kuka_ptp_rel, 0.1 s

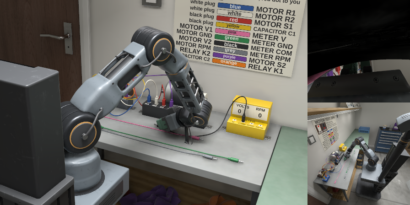R joints 28 47 101 61 70 34, 509 -59 822, 20 83 -52, -97 24 0, 10. Torso joints 434. Base. Camera -679 -585 1492, 82 39 -41, 44 -90 3

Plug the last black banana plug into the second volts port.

GRIP(0.4)
